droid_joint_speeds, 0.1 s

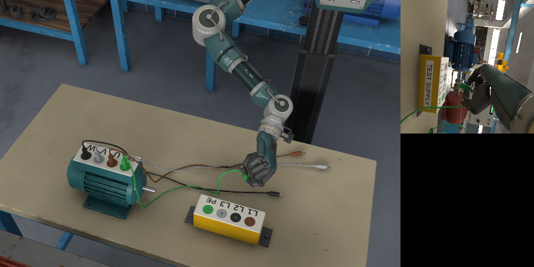R joints 68 38 -98 90 -7 -63 42, 691 -182 161, 55 -65 -53, 81 56 16, 2, tips 18 34 106, 18 57 108, 7 45 63, -10 43 56, -22 42 51. Torso joints 844. Base. Camera 1426 -138 1163, -65 -15 -75, -22 97 0

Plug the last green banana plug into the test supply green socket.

[-0.02, 0.09, -0.14, -0.42, -0.57, 0.50, -0.09, 1.00, 0.000, 0.000, 0.000, 0.000, 0.000, 0.000, 0.000, 0.000, 0.000, 0.000, 0.000, 0.000, 0.000, 0.000, 0.000, 0.000, 0.000, 0.000, 0.00]
